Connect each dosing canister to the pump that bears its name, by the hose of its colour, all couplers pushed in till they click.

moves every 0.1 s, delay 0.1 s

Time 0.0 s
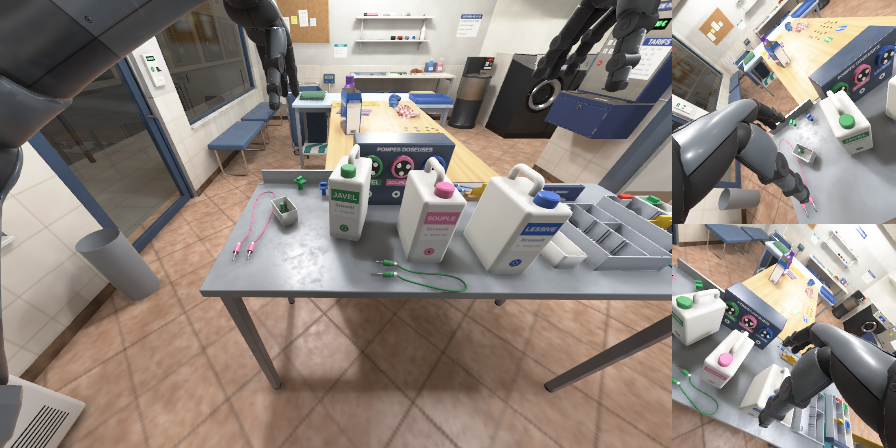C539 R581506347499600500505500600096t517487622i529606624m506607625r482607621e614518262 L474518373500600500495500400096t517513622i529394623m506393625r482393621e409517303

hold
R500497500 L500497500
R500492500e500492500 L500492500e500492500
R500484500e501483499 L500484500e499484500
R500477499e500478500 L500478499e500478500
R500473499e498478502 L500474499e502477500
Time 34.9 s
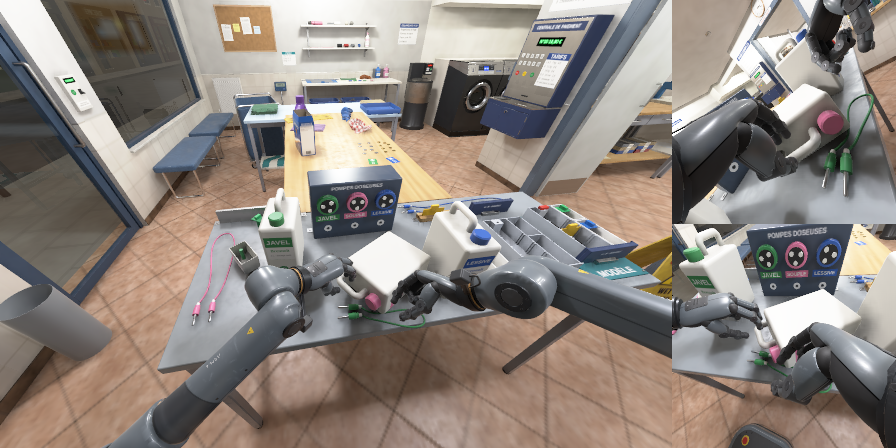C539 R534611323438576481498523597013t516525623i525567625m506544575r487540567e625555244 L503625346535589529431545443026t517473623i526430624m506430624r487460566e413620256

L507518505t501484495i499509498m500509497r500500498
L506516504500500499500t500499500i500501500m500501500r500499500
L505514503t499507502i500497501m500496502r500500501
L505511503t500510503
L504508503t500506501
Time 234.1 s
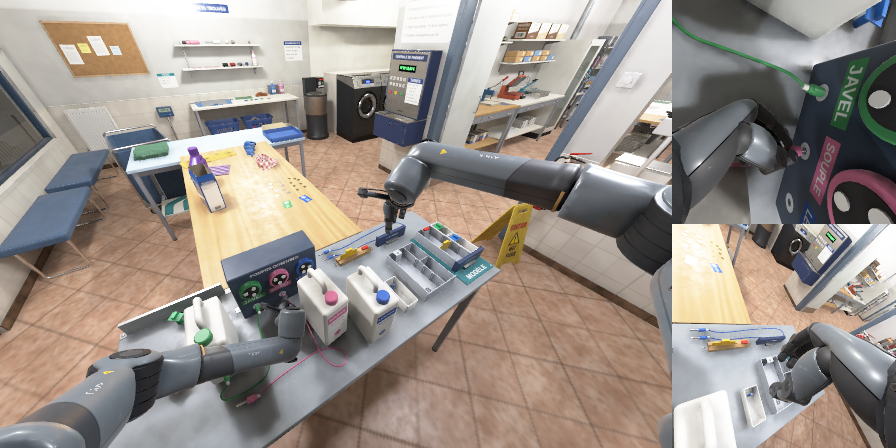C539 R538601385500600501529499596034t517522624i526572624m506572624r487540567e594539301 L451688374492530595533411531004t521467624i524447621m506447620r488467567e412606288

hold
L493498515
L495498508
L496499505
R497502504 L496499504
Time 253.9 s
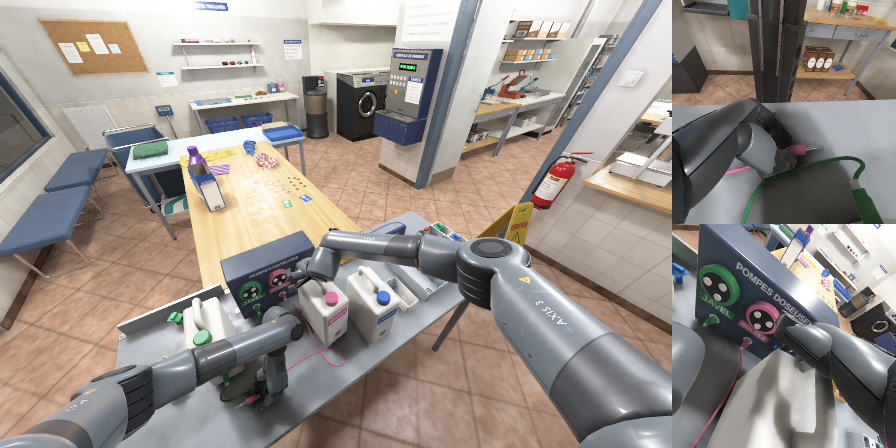C539 R475654369500600500453500588000t558590567i527587624m506587624r484588621e559569312 L441697303442576472439481577008t517471624i525435625m506456575r487460566e411609281

Lt500496500i500504500
Lt500496500i500504500
Lt500495500i500504500
Lt500499500i500504500
Lt500497499i500502499
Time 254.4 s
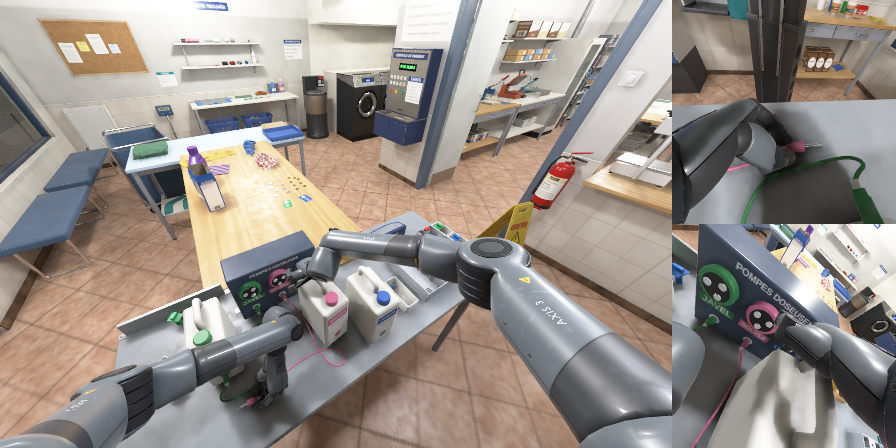C539 R475654369500600500453500588000t558590567i527587624m506587624r484588621e559569312 L441697303442576472439481577001t517465624i525440625m506456575r487460566e411609281

Lt500493498i499506498m500500498r500500499
Lt500488496i499509496m500500497r500500497
Li499510496
Lt500488496i499510496m500500497r500500497
Lm500500497r500500497
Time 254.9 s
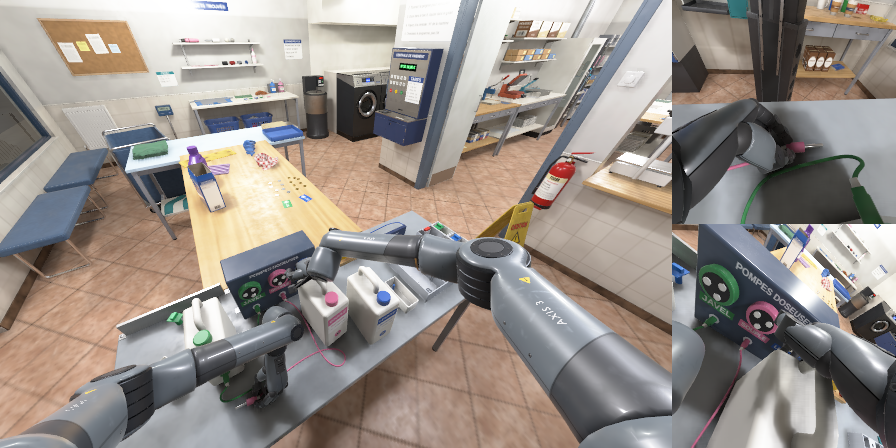C539 R475654369500600500453500588000t558590567i527587624m506587624r484588621e559569312 L441697303441576473439480576000t517464623i525441624m506456572r487459564e411609280

Lm500500497
Lm500500497r500500497
L500501499t501486495i499513495m500500497
L500498499t501485495m500500497r500499497
L500494499m500500497
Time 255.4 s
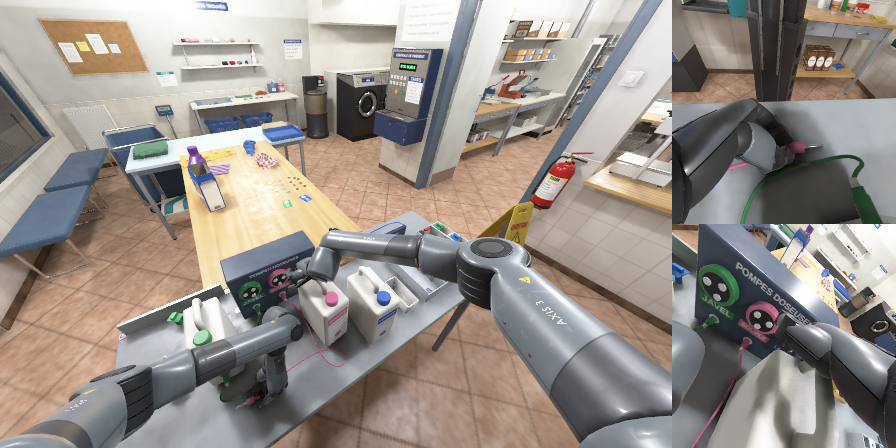C539 R475654369500600500453500588000t558590567i527587624m506587624r484588621e559569312 L441697303441576473439480576000t517464623i525442624m506456567r487459560e411609280

L500491500t503487496i499512496m500500497r500499498
L500488500t503493498i499507498m500499498r500499498
L500487500t504495499i500505499
L500488500
L500492500i500507498
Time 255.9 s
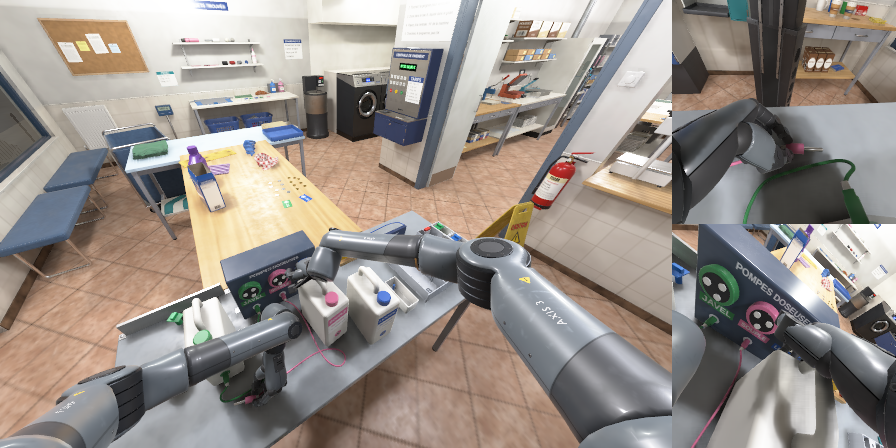C539 R475654369500600500453500588000t558590567i527587624m506587624r484588621e559569312 L441691303442577473439480576000t516463623i525441625m506455564r486458556e407607280

Lr500500501
hold
hold
L500490495504503500500
L501481489508506500500t501493497i499507497
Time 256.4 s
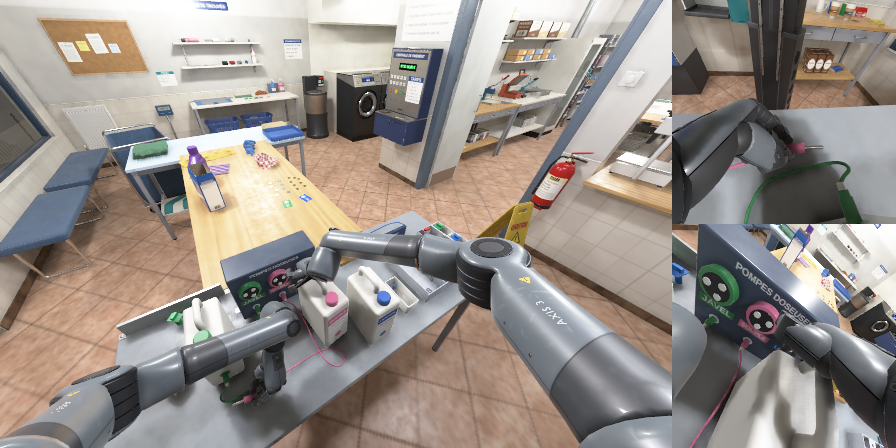C539 R475654369500600500453500588000t558590567i527587624m506587624r484588621e559569311 L441690302441577473439480577000t517464624i525441625m506455564r487458557e405606278

L502481482512510500500t501492497i499508497r500499499
L504484478516513500500t502490497i499510496
L508483478518514499500t503488497i499511496
L513480482519515497500t503486496i499513495
L521475490518515496500t504485495i499515494
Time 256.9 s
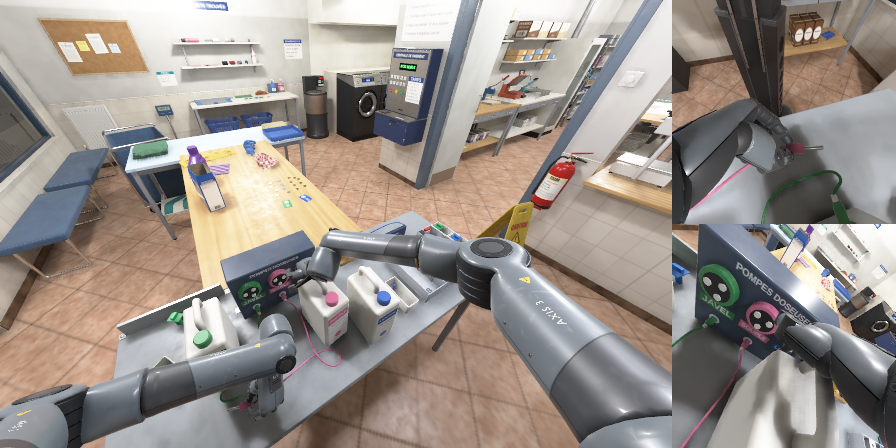C539 R475654369500600500453500588000t558590567i527587624m506587624r484588621e559569312 L443680295440580505454461580000t516463623i525442624m506455564r486457556e394602271

L528470499517514495500t504484494i499516493
L532467509514513495500
L535466516510511496500t504486495i499514494
L537467520507509497500t501493497i500505498
L538469521506509497500t501492497i499506498
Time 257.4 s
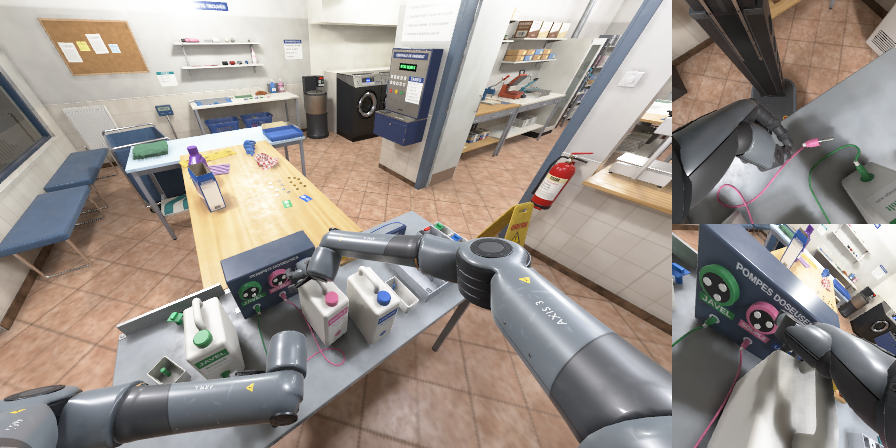C539 R475654369500600500453500588000t558590567i527587624m506587624r484588621e559569312 L461662298455578543470441575000t517457622i524448622m506455564r486457556e396602276

L540471520504511496500t500502502i500497503m500501511r500503510
L542472518503512496500e529499533
L544476514503515496500t501500502i500500502e530493537
L547481510503518495500i499504500r500500503e530487538
L545491506503520495500t501494498i500507497r500500501e528485532
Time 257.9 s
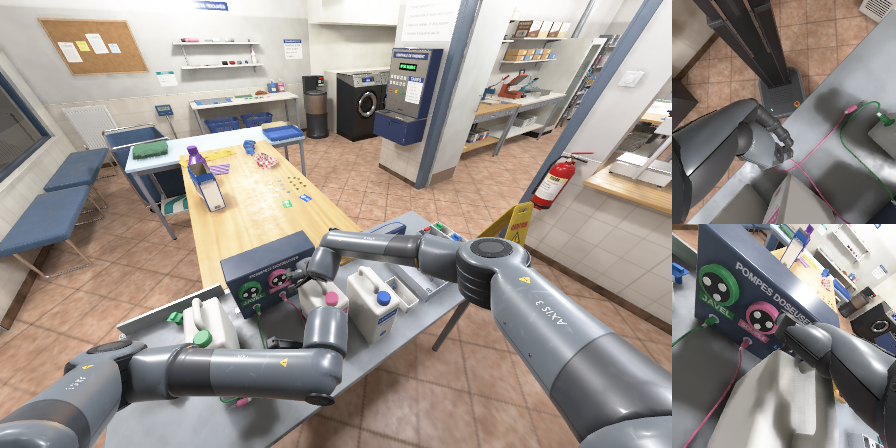C539 R475654369500600500453500588000t558590567i527587624m506587624r484588621e559569312 L482648307471577557482437576000t517459624i524445625m506456574r487460566e409601289

L527498502502513497500t502486495i499515494m500500497r500500497e516491517
Lt502482493i499517492
L499500499t501492497i499509497m500500497
L498500499500500500500t502497499i500503499m500500497r500500498
L491504502500498502500t501502500i500499500m500500499r500500499
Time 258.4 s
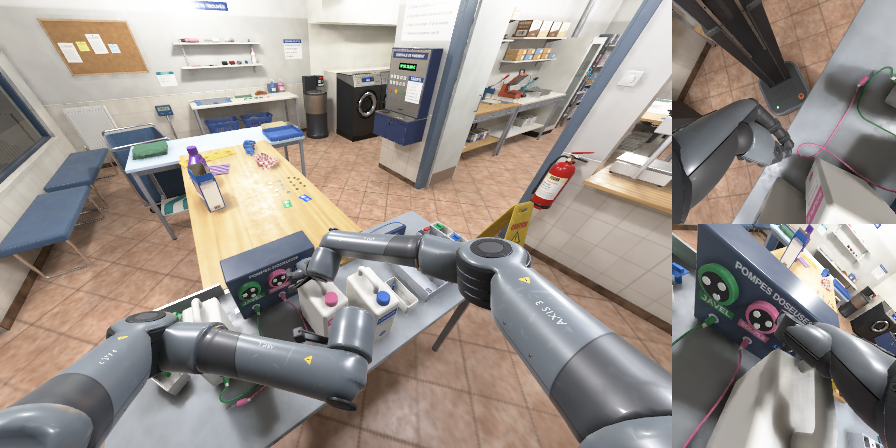C539 R475655369500600500453500588000t558590567i527587624m506587624r484588621e559569312 L495646309485576563493436576000t515456623i524449625m506456571r487460564e417597298

L480508505500495505500t501510501i501492501m500500502r500500501
L469514504500493508500t501516500i502485500m500500505r500500504
L461518502499492510500t500516500i501486500
L455523498497490511500t500510500
L451528494496488511500
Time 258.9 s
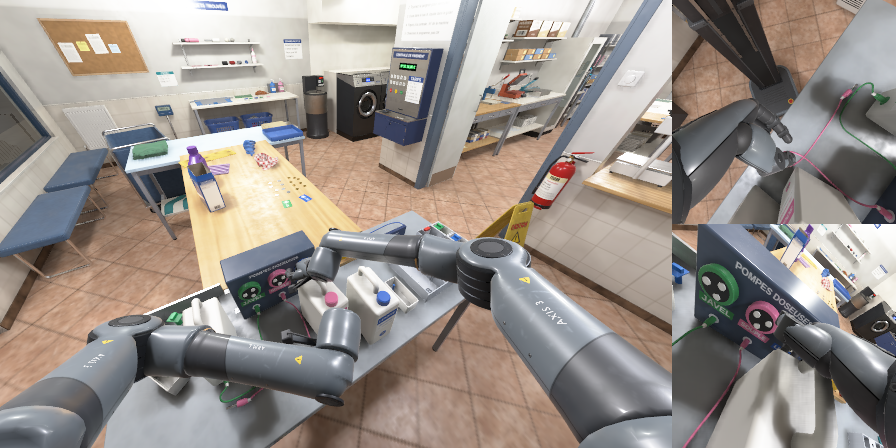C539 R475655369500600500453500588000t558590567i527587624m506587624r484588621e559569312 L479653310469574560493436576011t516473623i525434625m506456575r487460566e408596294

L451531489494488511500t501501500
L454532485492488509500
L456534481490487508500i500501500
L458535479488485507500
L462533483485483505500
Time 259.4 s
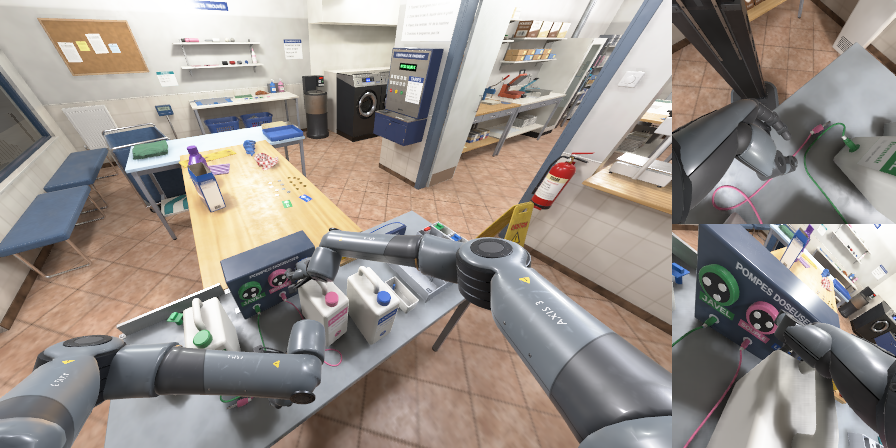C539 R475654369500600500453500588000t558590567i527587624m506587624r484588621e559569312 L452671302443573538485446583014t517475623i525433625m506456575r487460566e398597284

L466529490483481503500
L477522501483481500500
L489515511486482498500
L497513515490487498500
L501515512494492498500
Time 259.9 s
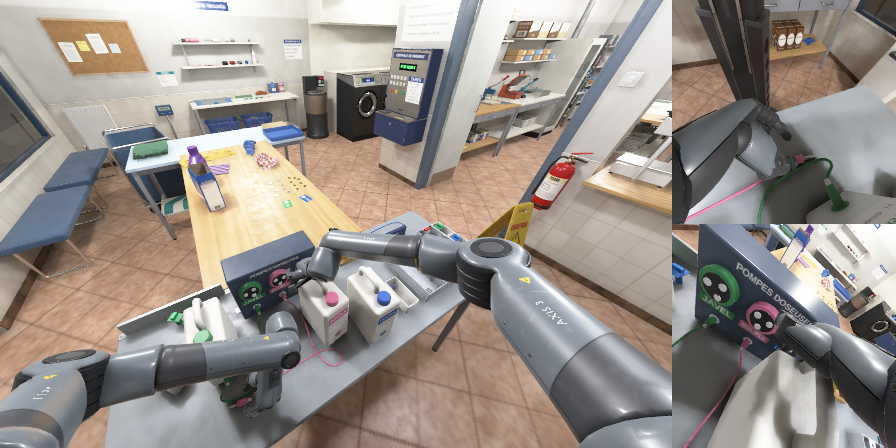C539 R475654369500600500453500588000t558590567i527587624m506587624r484588621e559569312 L439683299435576498460468586014t517475623i525433625m506456575r487460566e398598283

L502511507498496499500
hold
L500501500
L500500499500500500500
hold
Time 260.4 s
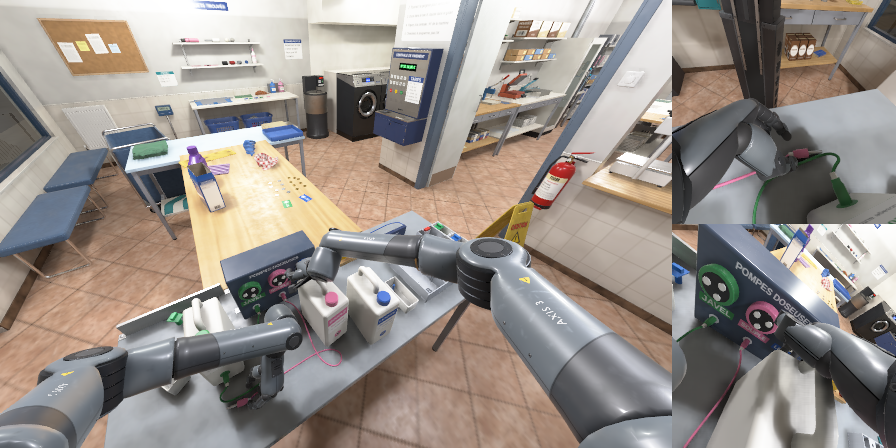C539 R475654369500600500453500588000t558590567i527587624m506587624r484588621e559569312 L439687303437577489453473584014t517475623i525433625m506456575r487460566e402600284

L500500500
hold
L496502497
L491505493
L489508490
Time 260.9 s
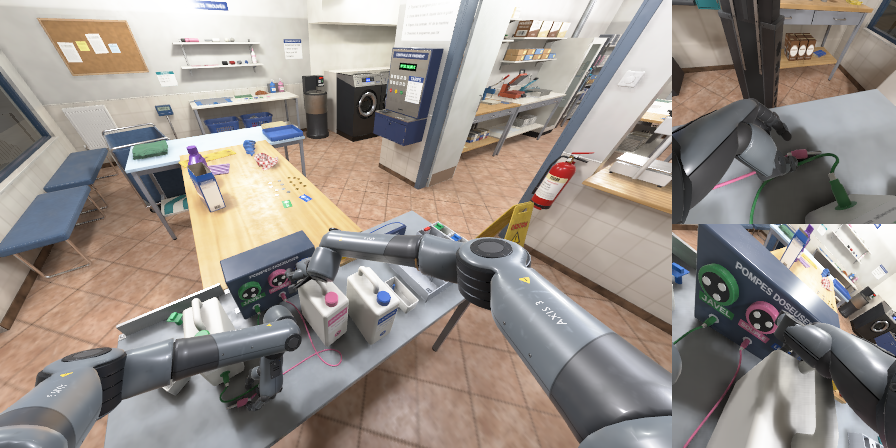C539 R475655369500600500453500588000t558590567i527587624m506587624r484588621e559569311 L438688302437576489453473584014t517475623i525433625m506456575r487460566e402600284

L489509490
L491511493499499500500
L494513495498498499500
L499511494498496499500
L502507491497495499500
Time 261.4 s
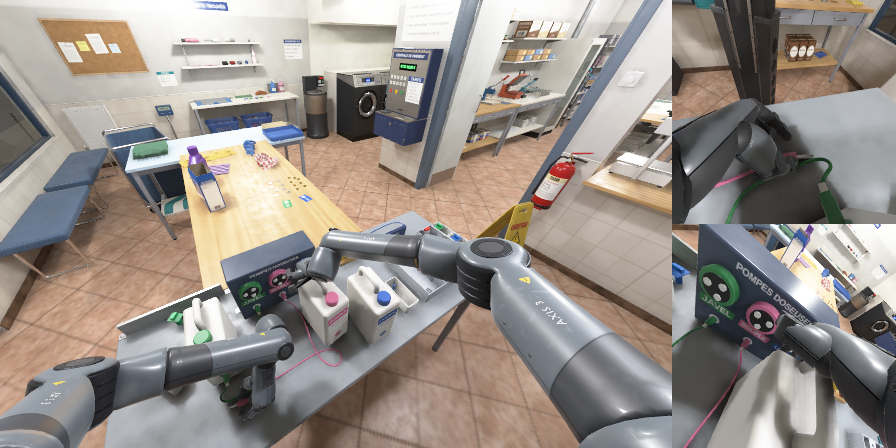C539 R475654369500600500453500588000t558590567i527587624m506587624r484588621e559569312 L434694297437577486451475583014t517475623i525433625m506456575r487460566e400601281

L503505491497494499500
L503505492497494499500
L501506495498496499500t499498500
L499508497498497499500t498495500
L497508498
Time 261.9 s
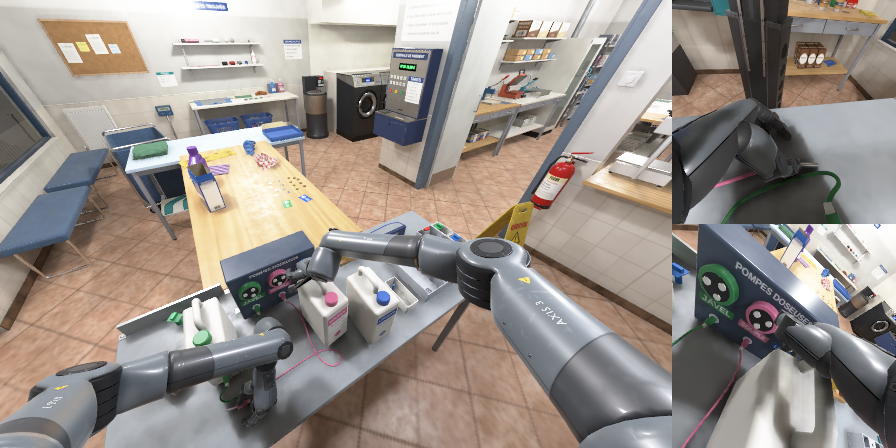C539 R475655369500600500453500588000t558590567i527587624m506587624r484588621e558569312 L435696295440577477443479579019t520480624i525433625m506456575r487460566e401603280

Lt495492499
L496507497t494491499
Lt493490499
Lt492489498
Lt492489498
L497507496t492488498
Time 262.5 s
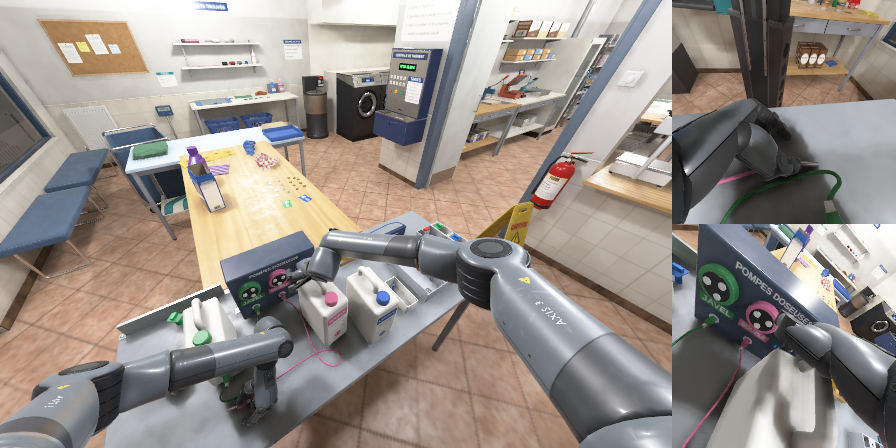C539 R474655369500600500453500588000t558590567i527587624m506587624r484588621e558569312 L435696295439576477443478579018t520478624i525433625m506456575r487460566e401603280

L498501496t491488498
L498494496t491487498
L502490501499504498500t493487497
L508490509499508499500
L511492512499509500500t501500500
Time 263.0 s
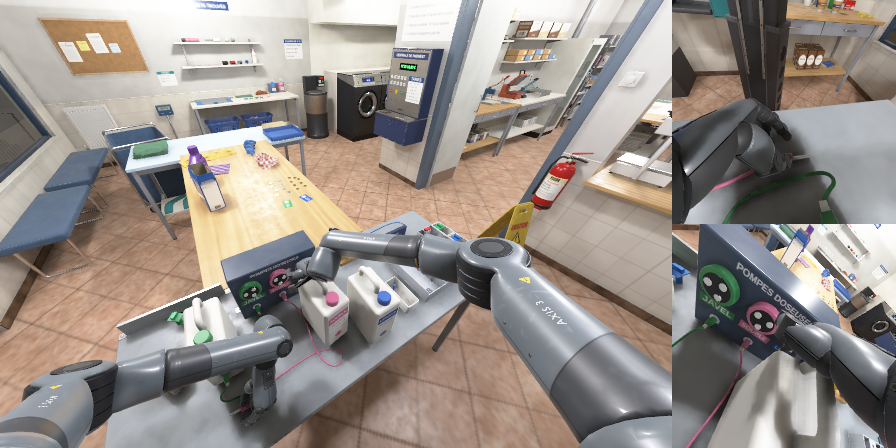C539 R475654369500600500453500588000t558590567i527587624m506587624r484588621e560569312 L437692296439577480447480582004t511465622i525433625m506456575r487460566e402602281

L510496510500508500500t505507502
L506498507500505500500t505509502
R500500500 L502500502500502500500t504507501
L499500500
R499500499
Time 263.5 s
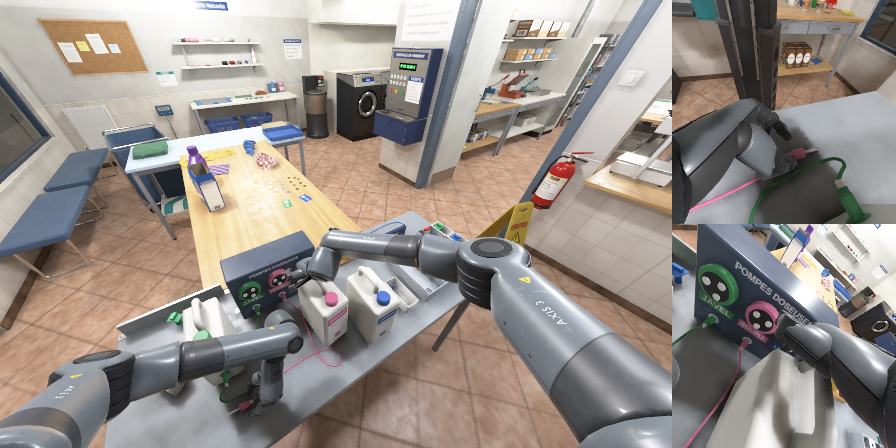C539 R475654369500600500453500588000t558590567i527587624m506587624r484588621e559569312 L439691299438577485454480586013t517474623i525433625m506456575r487460566e404602284

hold
hold
L497505499500496500500
L494511498499493500500
L493512498499493500500
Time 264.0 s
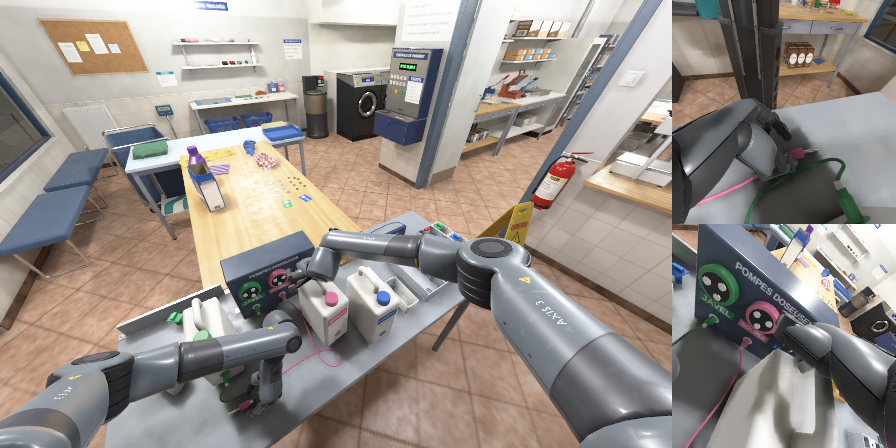C539 R475654369500600500453500588000t558590567i527587624m506587624r484588621e559569312 L438693299438577482451480585013t517474623i525433625m506456575r487460566e404602283

L493511498500495500500
L494509499500497500500
L496506499
L498503500
L498502500i500499500
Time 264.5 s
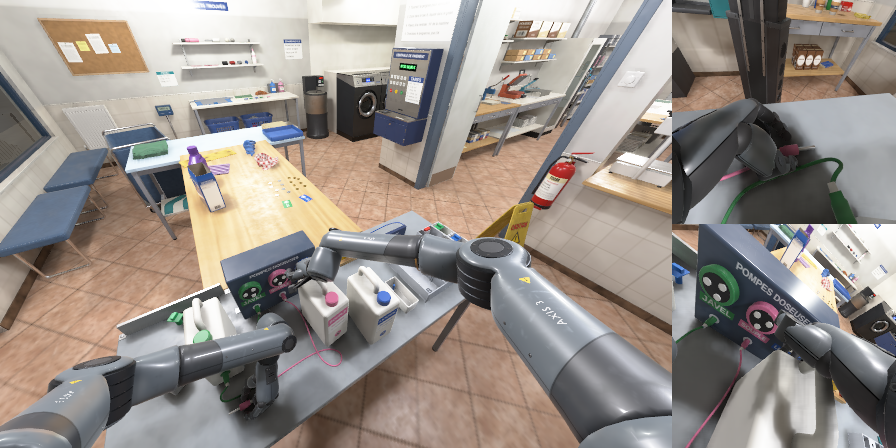C539 R475654369500600500453500588000t558590567i527587624m506587624r484588621e559569312 L435697298440576477445481581013t517474623i525434625m506456575r487460566e404604282

hold
hold
hold
Li500498501
Lt500498500i500501500
Lt500495500i500503500
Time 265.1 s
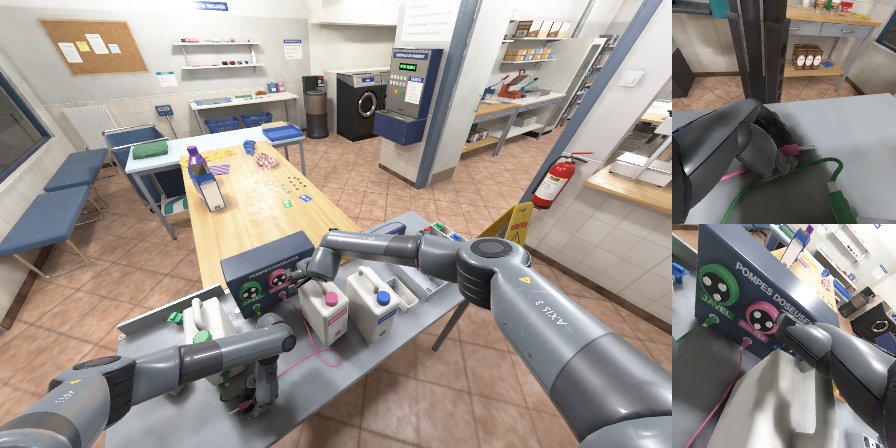C539 R475654369500600500453500588000t558590567i527587624m506587624r484588621e559569312 L435697298440576477445481581013t517474623i525434625m506456575r487460566e404604282

Li500504500
Lt500496500
Lt500496500i500504500
Li500504500
Lt500496500i500504500
